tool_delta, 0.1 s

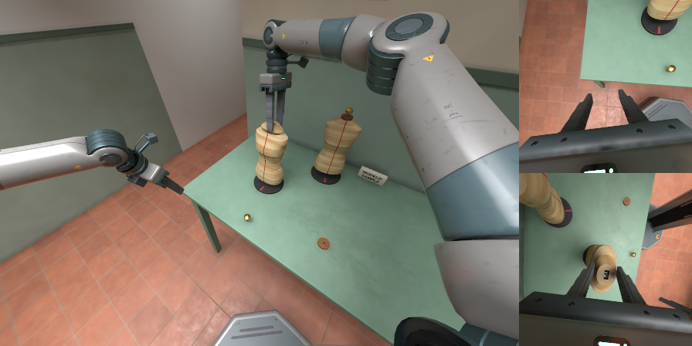R 57 340 587, 1 98 -21, -59 -17 -79, 53. L -318 498 417, 14 94 32, 92 0 -39, 62. Base. Camera 666, 0 71 70, 100 0 0

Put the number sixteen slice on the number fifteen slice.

R500499507501501500526 L500500500 B500500500
